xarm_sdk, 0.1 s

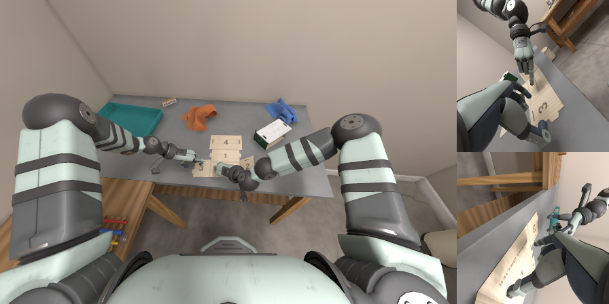R 450 12 35, 63 -12 -76, 18 98 0, 61, tips 13 -10 103, 13 89 104, 5 37 62, -8 34 55. L 463 153 37, 1 -21 -98, -8 98 -21, 33, tips 13 -8 93, 13 -71 93, 5 -37 62, -9 -34 55. Base. Head 0 55. Camera 127 1 631, 57 0 -82, 0 -100 0
right.set_servo_cartesian([449.9, 12.0, 35.4, 180.0, 40.1, 169.7])
right.set_gripper_position(639)
right.move_thumb(12.9, -10.4, 103.1)
right.move_index(13.1, 88.8, 103.9)
right.move_middle(5.0, 36.7, 62.2)
right.move_ring(-8.4, 33.9, 55.2)
left.set_servo_cartesian([462.9, 152.6, 37.0, -168.1, -0.3, -175.2])
left.set_gripper_position(353)
left.move_thumb(13.0, -7.7, 92.6)
left.move_index(12.8, -70.7, 93.4)
left.move_middle(5.2, -36.7, 62.4)
left.move_ring(-8.6, -33.7, 55.4)
base.move(0.0, 0.0, 0.0)
head.move(0.0, 55.1)

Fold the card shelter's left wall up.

right.set_servo_cartesian([447.8, 9.6, 26.8, 180.0, 40.1, 169.7])
right.move_thumb(13.4, -10.0, 103.3)
right.move_index(13.1, 88.9, 104.3)
right.move_middle(5.0, 36.7, 62.1)
right.move_ring(-8.2, 33.9, 56.0)
left.set_servo_cartesian([461.0, 149.2, 27.2, -168.1, -0.3, -175.2])
left.set_gripper_position(352)
left.move_thumb(12.9, -7.4, 92.6)
left.move_index(12.8, -70.7, 93.3)
left.move_middle(5.2, -36.8, 61.6)
left.move_ring(-8.6, -33.7, 55.5)
base.move(-0.1, -0.1, 0.0)
head.move(0.0, 55.0)
